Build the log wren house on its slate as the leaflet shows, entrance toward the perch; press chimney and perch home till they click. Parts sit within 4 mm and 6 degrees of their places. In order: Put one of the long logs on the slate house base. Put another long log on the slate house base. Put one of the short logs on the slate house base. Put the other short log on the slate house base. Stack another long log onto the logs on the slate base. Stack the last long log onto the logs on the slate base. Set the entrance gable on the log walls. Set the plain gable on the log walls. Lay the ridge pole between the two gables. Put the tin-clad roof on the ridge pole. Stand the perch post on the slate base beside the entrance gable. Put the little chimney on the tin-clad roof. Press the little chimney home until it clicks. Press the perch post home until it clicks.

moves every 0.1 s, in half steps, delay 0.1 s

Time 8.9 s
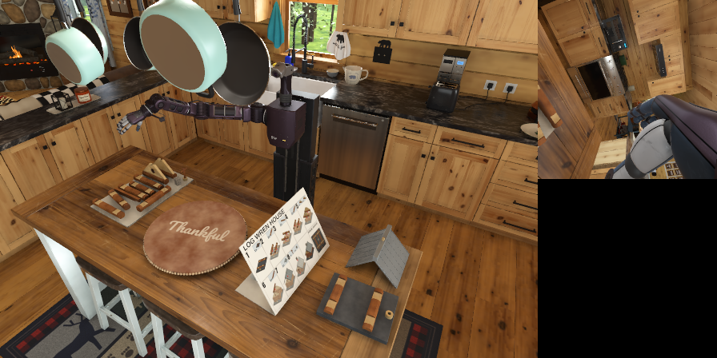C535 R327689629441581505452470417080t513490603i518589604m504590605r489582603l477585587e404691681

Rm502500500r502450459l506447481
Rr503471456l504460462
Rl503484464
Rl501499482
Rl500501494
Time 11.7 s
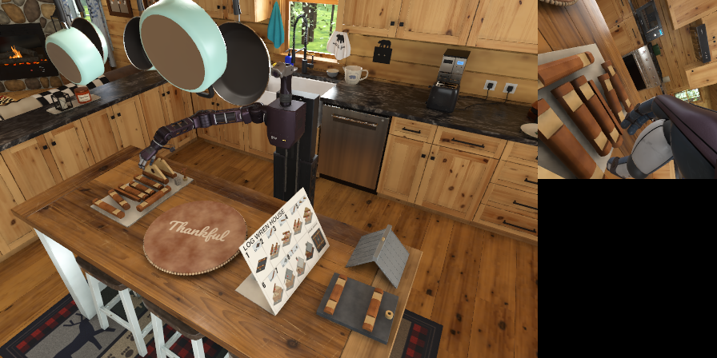C535 R334743632461591514448490415038t513513605i520565605m505565605r492534556l483533550e404708692

R496504494
hold
hold
R493514497
R487530498
R482552500
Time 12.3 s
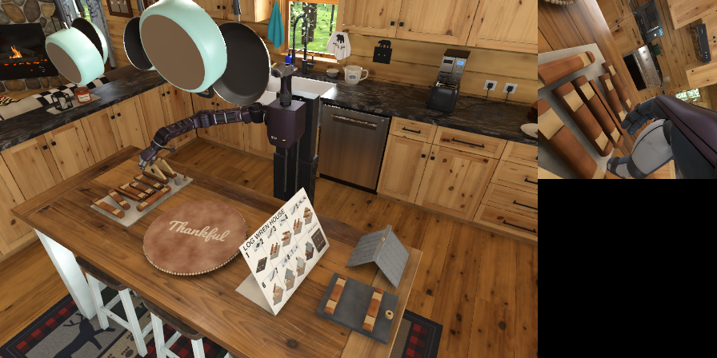C535 R334745632461591513448490415038t513513605i520565605m505565605r492534556l483533550e404709692

R479568501501500503500
R479572501
R481560502
R485538499
R490518498
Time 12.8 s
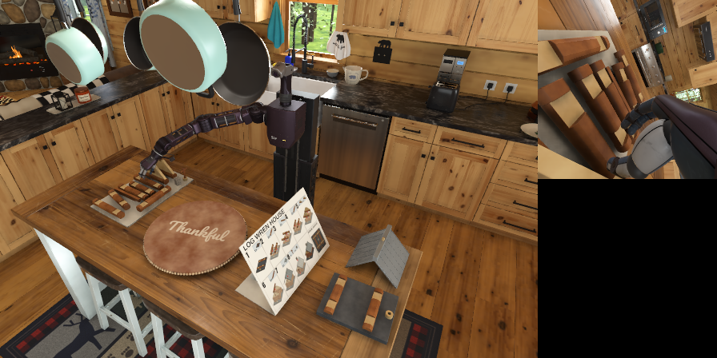C535 R331760634460591514448490415038t513513605i520565605m505565605r492534556l483533550e405714689

hold
hold
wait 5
R493518497
R493532497
R493542497
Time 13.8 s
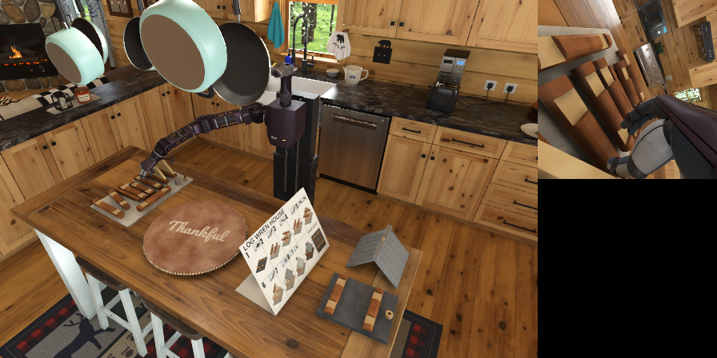C535 R331762634460590514448490415038t513513605i520565605m505565605r492534556l483533550e405715688

R494542495
R494540495
R491532496
R491520496
hold
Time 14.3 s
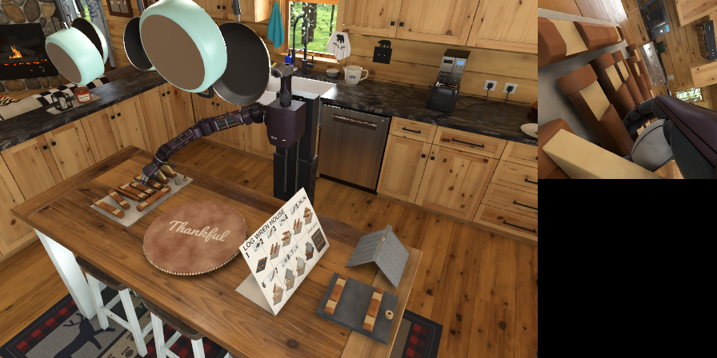C535 R331770634460590514448490415038t513513605i520565605m505565605r492534556l483533550e406718686

hold
hold
Rt500506500i500495500m500495500
R491506496
Rt500506500i500495500m500495500
Rt500500499m500499500
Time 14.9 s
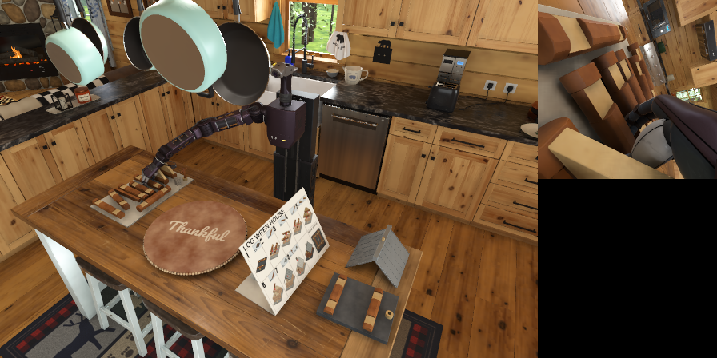C535 R331770634460590514448490415032t513516605i520561605m505561606r492534556l483533550e406719686

Rt500505499m500498499
Rt501510498i500497499m500495498r500500498l500500498
Rt501514498i500495499m500494498
Rr500500497
R491498496l501500498
R491488496i499494499r500500498
R492466494498498499500m499494498r500500498l501500498
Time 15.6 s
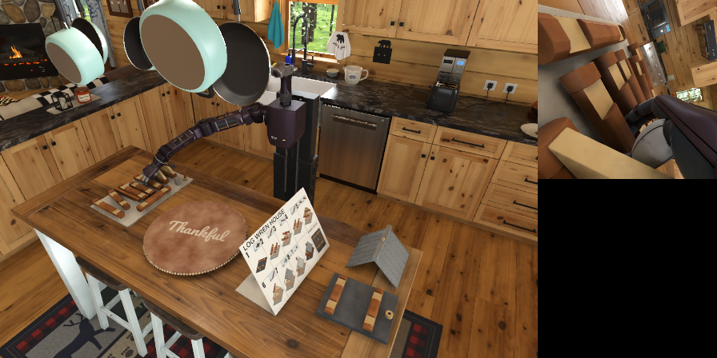C535 R331769634460590514448490415030t513518605i520560605m506561605r492533552l483533547e406718687

R497442492498496499500
R504424486499490502500r500500498l500500498
R515416478499482506500
R523414471498474508500t501512497r500500498l500500498
R529418467498470508500
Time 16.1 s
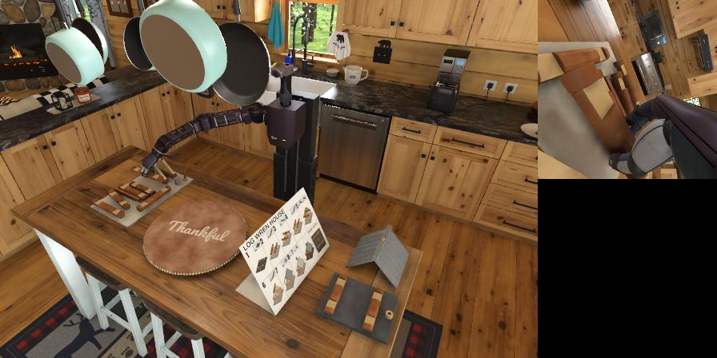C535 R335751631456589508458487410029t513518605i520560605m505560605r492533550l482533545e405711693

R530418464498468508500e500452562
R530420464498468510500
R526430468497470507500r500501499l500501499
R518448475497478505500
R508468484498486504500
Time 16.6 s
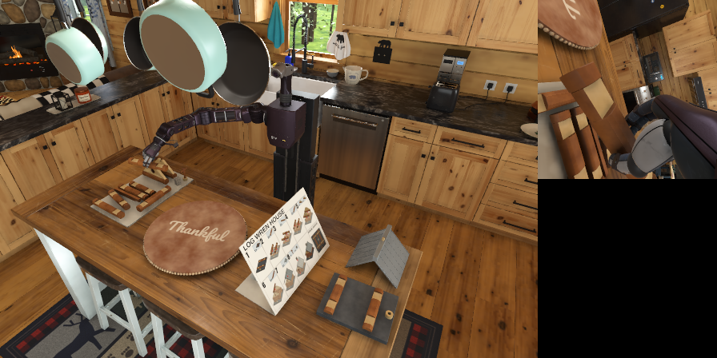C535 R342732623449586494483484403029t513518604i520560605m505560605r492534548l482534543e404705696

R501486489
Rr499501499l500501500
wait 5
R494502495
hold
hold
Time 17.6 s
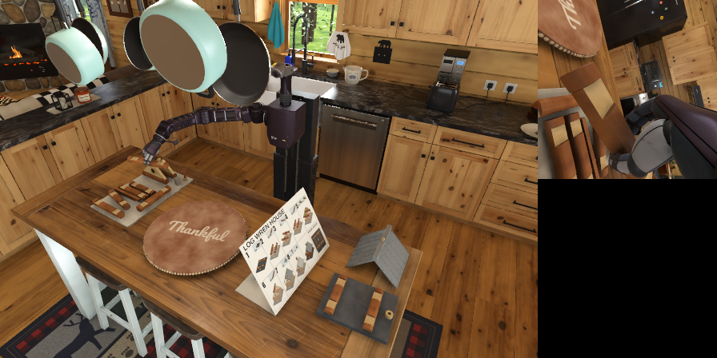C535 R343730622449585492486483402029t513518604i520560605m505560605r491535547l482535543e404705696

hold
hold
B500502500
B499506499
R498500495 B498511499
Rt499512498m501495499r500501499 B497515498
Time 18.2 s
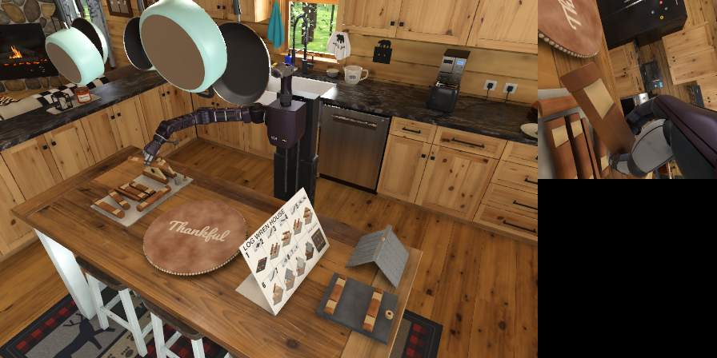C535 R344730622449586492486483402029t513518604i520560605m505560605r491535547l482535543e406705695

B496519498
B495524497
B494528496
B494532496
Rt502512498r500501500 B493536496
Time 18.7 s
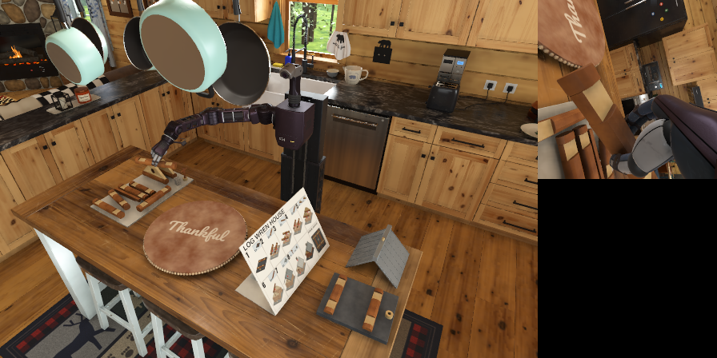C535 R357730620449585493485483403030t511518605i520560605m506561605r491536547l482535543e419705693

B492540495
B491544495
B491547495
B491550494
B490553493
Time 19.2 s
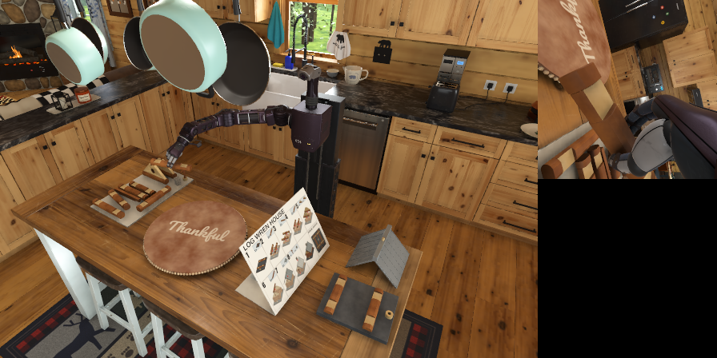C535 R378731615449586494483483403030t513518605i520560605m506561605r491536547l482535543e443705686

B489556493
B488560493
B488562492
B488563492
B487566492
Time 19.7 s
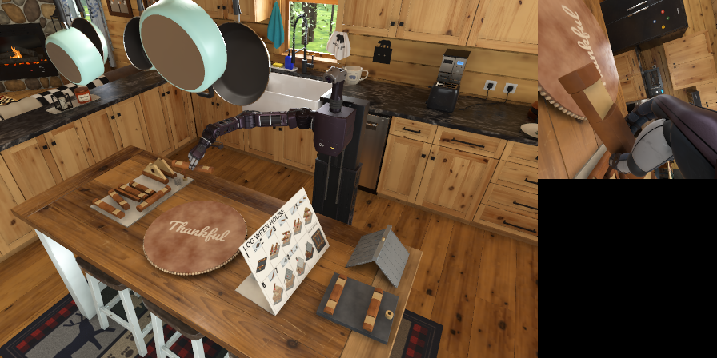C535 R406730609448585495481483403030t513518605i520560605m506561605r491536547l482535543e467705680

B486569492
B486570491
B486571491
B486574491
B486573491
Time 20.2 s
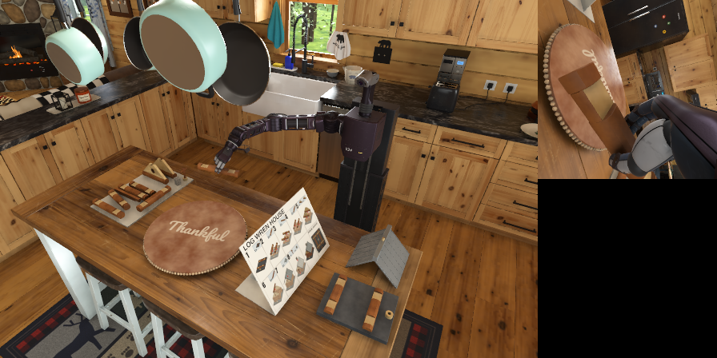C535 R443730600448585497477483404030t513518605i520560605m506561605r491536547l482535543e511705668

B486574491
B486575491
B486576491
B486574491
Rt502512497m499494499 B485575491
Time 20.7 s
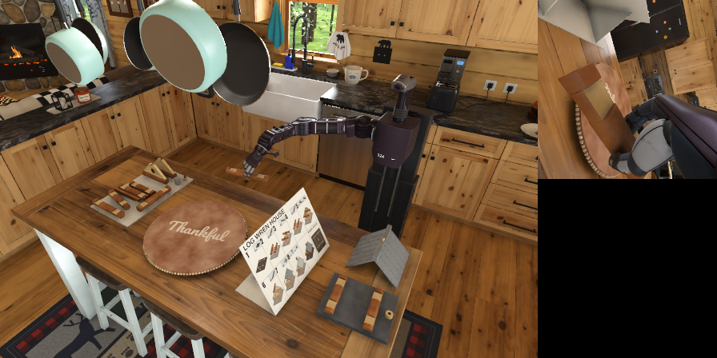C535 R479730590448585499474483405030t513518605i520560605m506561605r491536547l482535543e549705655

B485574491
B486572491
B486572491
B486571492
B487569492
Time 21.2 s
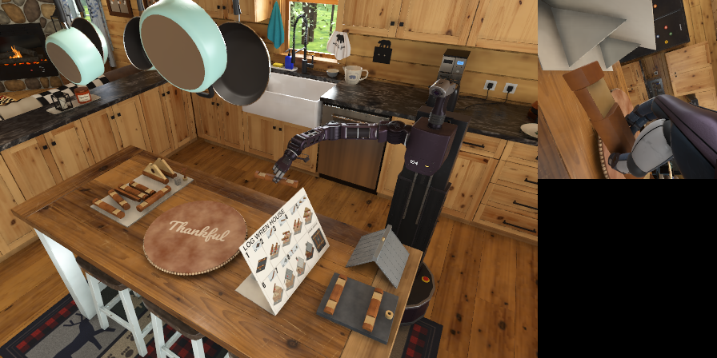C535 R513730578448586501471483406029t514518605i520560605m505560606r491536547l482535543e586705641

B488567492
B487566492
B487563492
B488561492
B490556493
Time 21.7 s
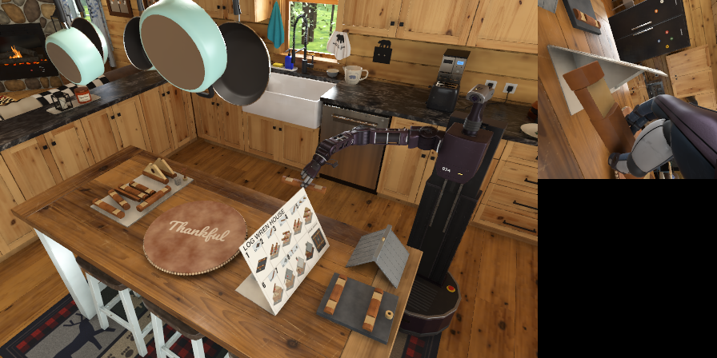C535 R544730568448585502468483407029t514518605i520560605m505560606r491536547l482535543e618705629

B490555494
B490551494
Rt499512497 B490548494
B491544495
B492540495
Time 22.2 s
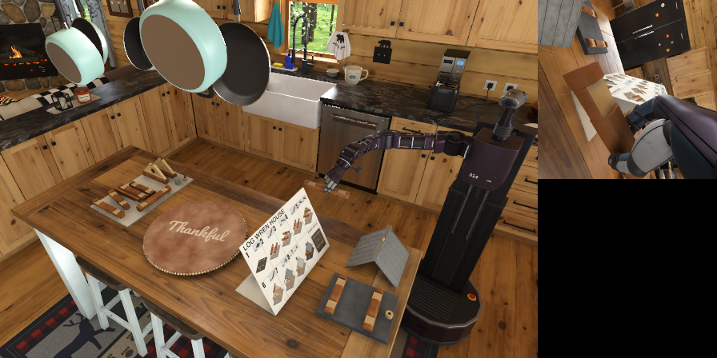C535 R567730558448585503466483408029t513518604i520560605m505560606r491536547l482535543e643705618

B493537495
B494533496
B495528496
B495524497
B496520498
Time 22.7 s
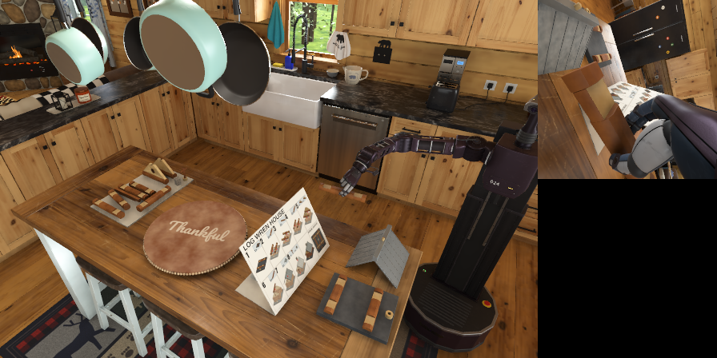C535 R582730553448585504464483408029t512518604i520560605m505560606r491536547l482535543e659704613

B497516499
B498511499
B498507499
B500504499
B503504499
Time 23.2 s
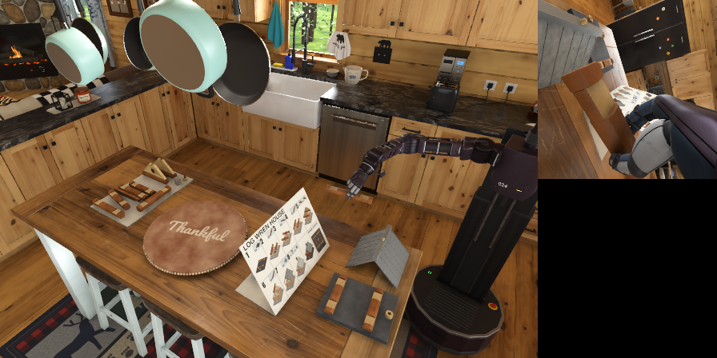C535 R587730550448585504464483408029t512518604i520560605m505560606r491536547l482535543e664704611

B509508499
B516514498
B523521496
B529526495
B535531494
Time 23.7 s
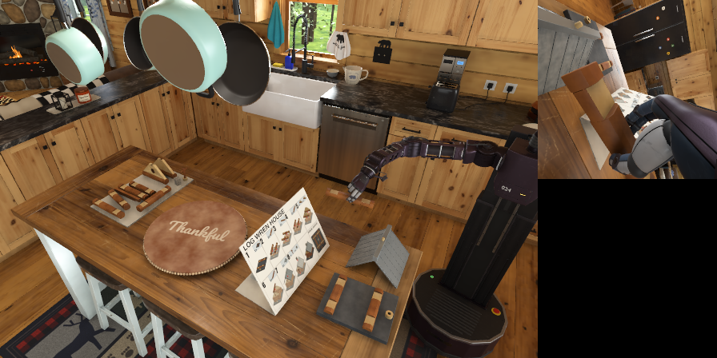C535 R586730539448585505463483409029t512518604i520560605m505560606r491536547l482535543e664704599

B540536494
B544540493
B547542493
B550545492
Rt501512498m500494498 B552547492
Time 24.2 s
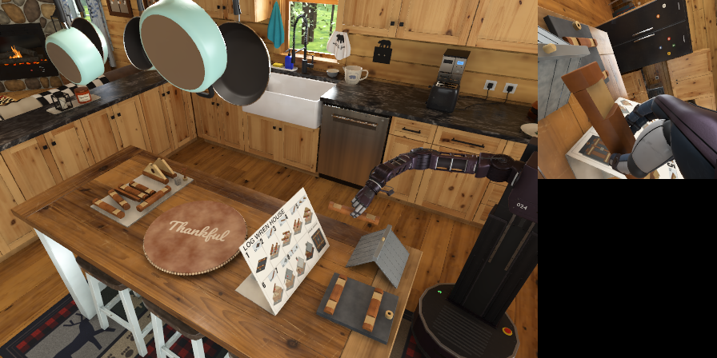C535 R585730512448585506461483410029t512518604i520560605m505560606r491536547l482535543e664704569

B552546492
B552546492
B553546494
B549544492
B546541492
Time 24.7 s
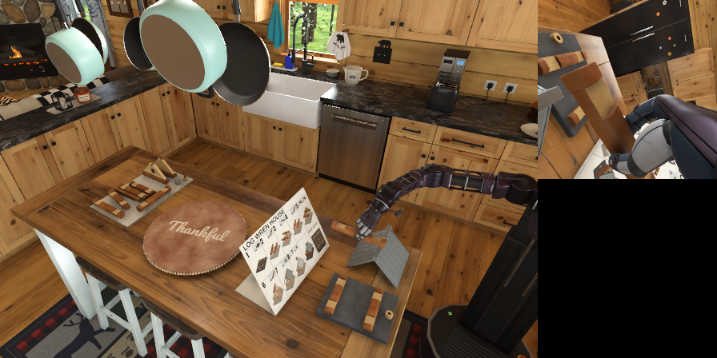C535 R583730484448585507458483411029t513518605i520560605m506560606r491536547l482535543e664704543

B542538493
B538535494
B531528494
B526522495
R512490508 B520517496
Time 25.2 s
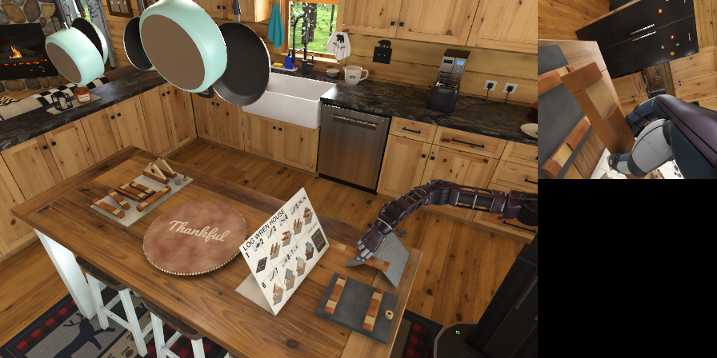C535 R578731460449586509456483412029t513518605i520560605m506560606r491536547l482535543e664704517

R515490501 B513512498
B506507499
hold
hold
hold
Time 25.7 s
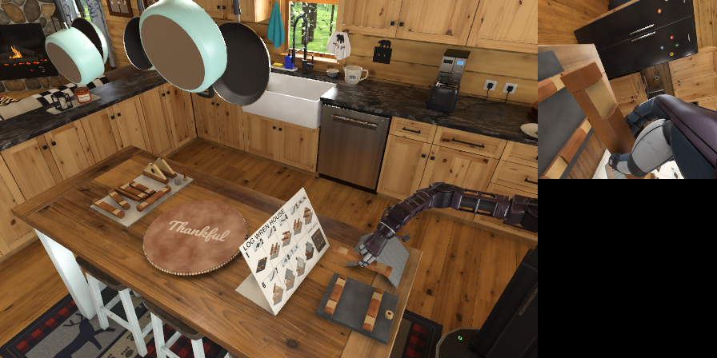C535 R579730455449586509456483412029t513518605i520560605m506560606r491536547l482535543e664703511

hold
hold
R504498497
hold
hold
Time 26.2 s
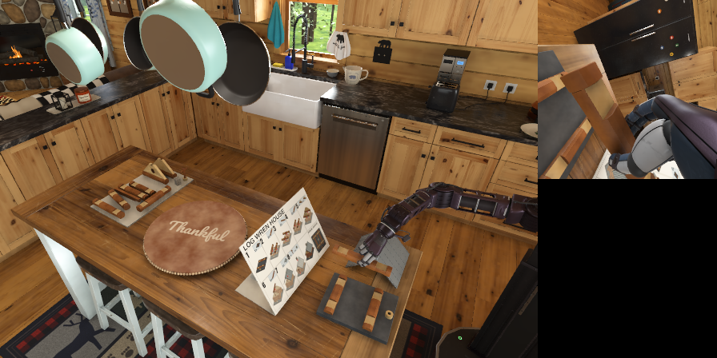C535 R579730455449586509456483412029t513518605i520560605m506560606r491536547l482535543e664703511

hold
hold
R502520496501500498500
R501544494502500496500
R504574491501500494500
R508594493502500492500
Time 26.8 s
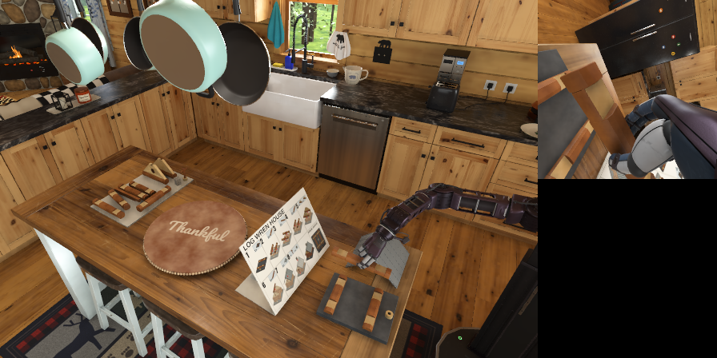C535 R579736455451586510455484412029t513518605i520560605m506560606r491536547l482535543e664705510

R512606493502498492500
R512602493503498493500
R510584494503500495500
R507558494502500496500
R506530496
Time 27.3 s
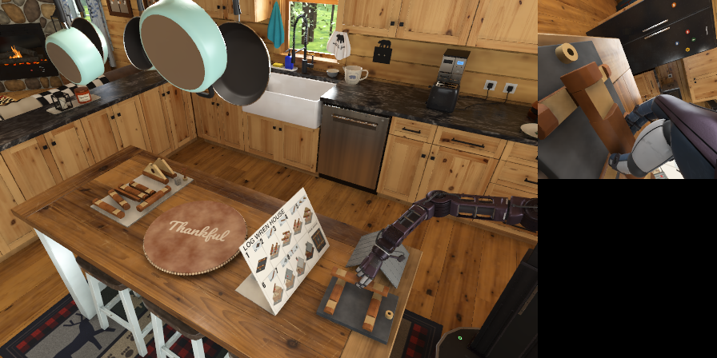C535 R581760453456589511455488411029t513518605i520560605m506560606r491536547l482535543e663713507

hold
hold
hold
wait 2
R506496501
R508494502
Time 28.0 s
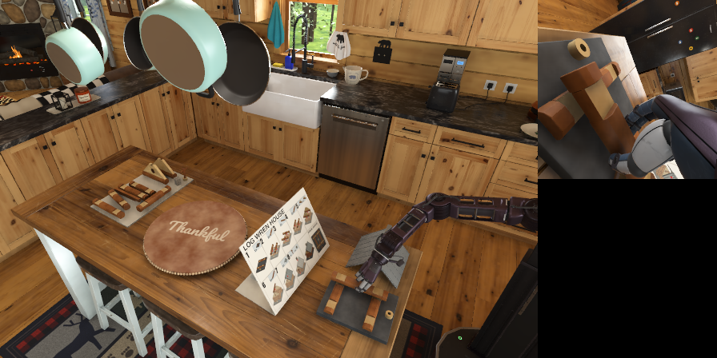C535 R581763453456589511455489411029t513518605i520560605m506560606r491536547l482535543e663713507

R508494502
hold
R504498497501500498500
R503498499
hold
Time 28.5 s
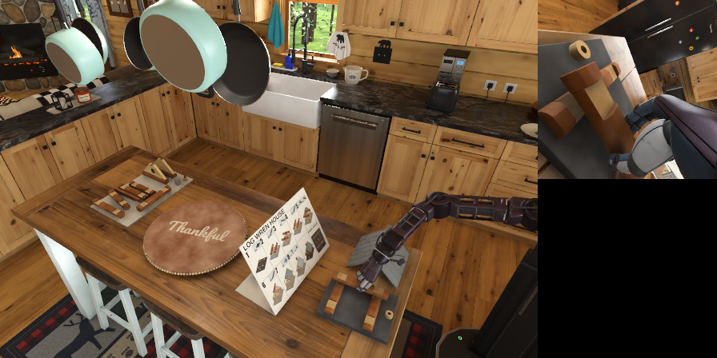C535 R582762453457590511455490411029t513518605i520560605m506560606r491536547l482535543e663713507

R503502499
R504510497
R504516497
R503518499
R503516499
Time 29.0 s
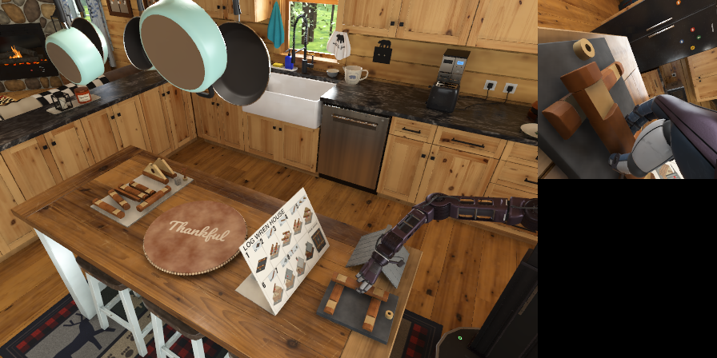C535 R582765453457590511455490411029t513518605i520560605m506560606r491536547l482535543e663714506

R503512499
R503506499
R503502499
hold
hold
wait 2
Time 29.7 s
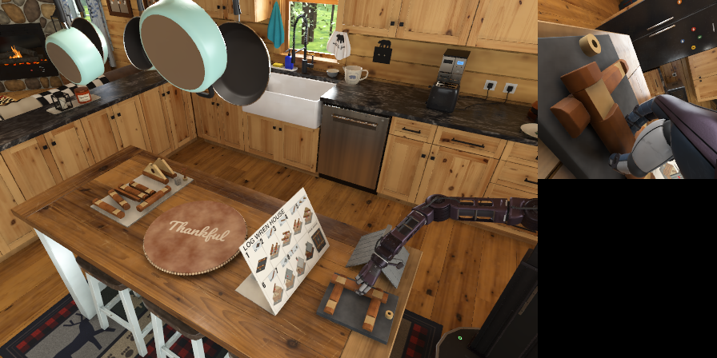C535 R582767453457590511455490411029t513518605i520560605m506560606r491536547l482535543e663715506

R504500497
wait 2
R503500499t501506499i500497499m500497499
Rt501500500i501500500m500499500
Rt500498500i500502500m500502500
Rt500496500i500504500m500504500
Rt500495500i499506500m500506500r500500501l500500501
Ri500504500r500500503l500499503
Rt500498500m500502500r500499503
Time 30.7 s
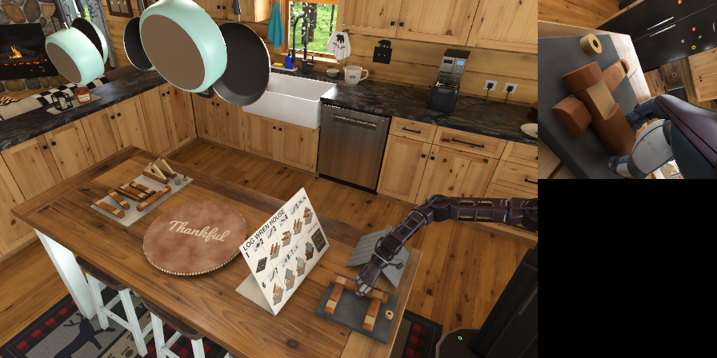C535 R582768453457590511455490411040t512513605i520565605m506565606r492536548l482535544e663715506

Rr500498506l501499504
R503492499t500501500
R503482499r500500503l500499503
R504464497r500500502l500499502
R506444496498496499500
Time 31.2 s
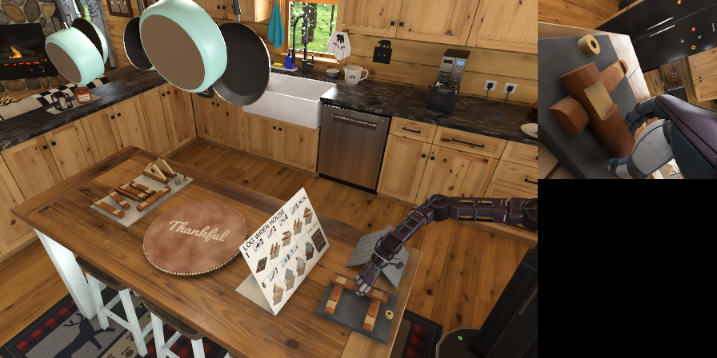C535 R582766453457590511455490411041t512512605i520566605m506566606r492535554l482533549e663714506

R510438489496490500500
R514448480490482498500
R518464471488476497500
R518474466486472496500
R517482468486474498500
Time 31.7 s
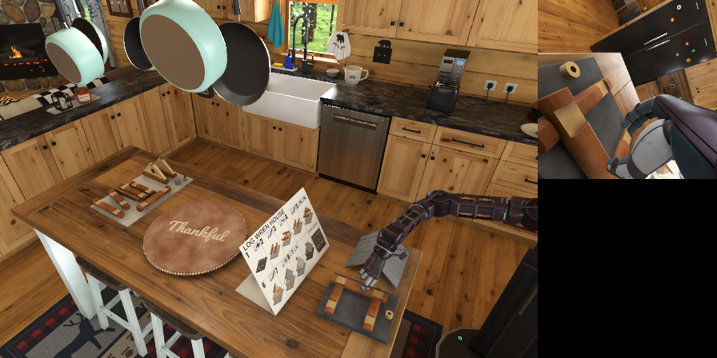C535 R584754448458591500467484407041t512513605i520566605m506566606r492534555l482532550e663711507

R514486476487480498500
R511490485494488499500
hold
hold
hold
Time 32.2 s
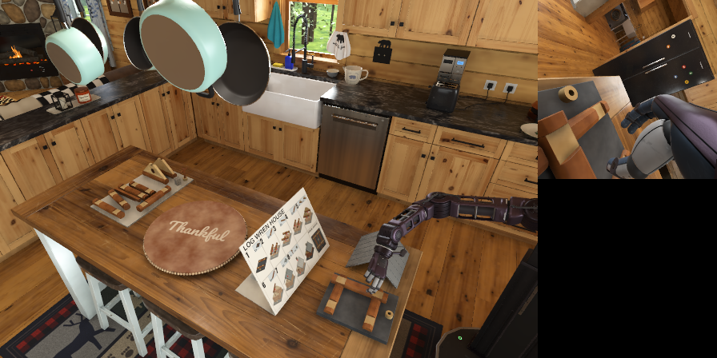C535 R587752444460591488479478405041t512513605i520566605m506566606r492534555l482532550e663712507

hold
B502501499
B505503497
B509505496
B513506494
B517508492
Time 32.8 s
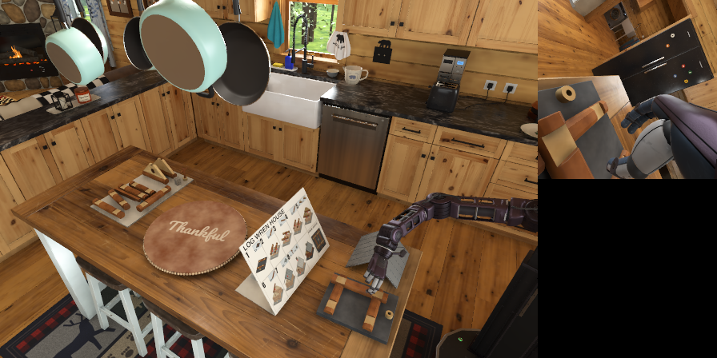C535 R585751442460591489477478405041t512513605i520566605m506566606r492534555l482532550e662712504

B520510490
B524512488
B527513486
B531515485
B534517483
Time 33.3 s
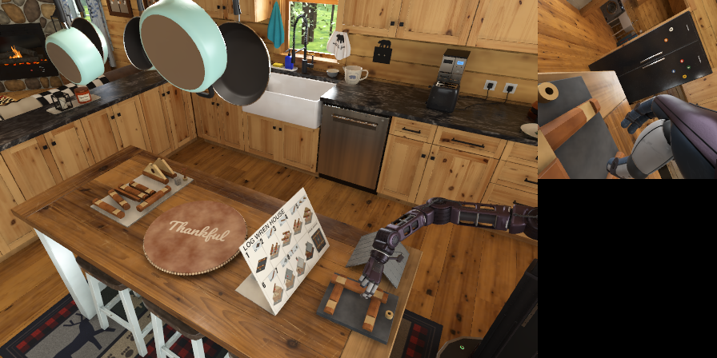C535 R580751438459591490474478406041t512513605i520566605m506566606r492534555l482532550e660712498

B537518481
B540519480
B544521479
R501500498 B548523476
B550524475
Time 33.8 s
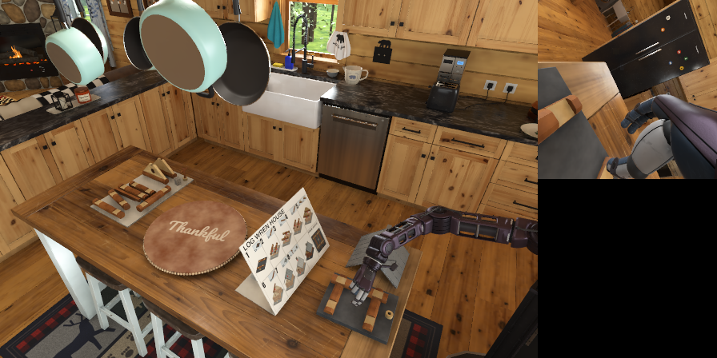C535 R568752430458591494466478409041t512513605i520566605m506566606r492534555l482532550e653712481

B552525474
B554526473
B557527472
B558528471
B561529470
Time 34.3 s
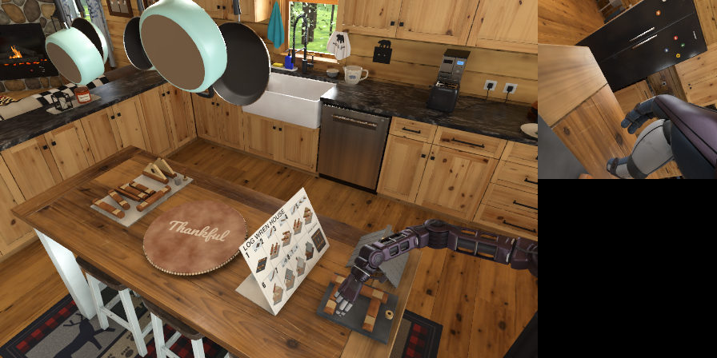C535 R553752420458591498457478413041t512513605i520566605m506566606r492534555l482532550e642712463

B562529469
B565530468
B565530468
B567531467
B568532466
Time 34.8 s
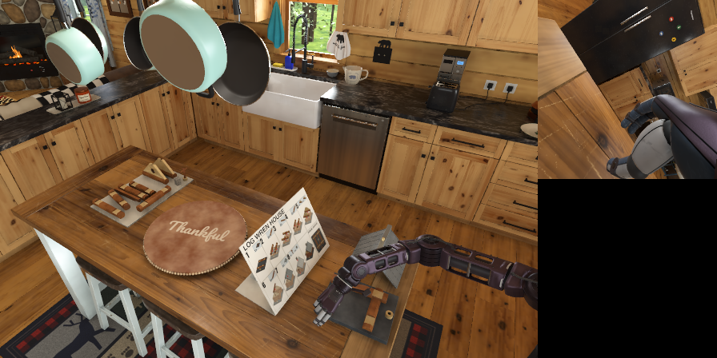C535 R537752413458591503447478418041t512513605i520566605m506566606r492534555l482532550e631712448

B569531466
B569530466
B571531465
B570532466
B569533466
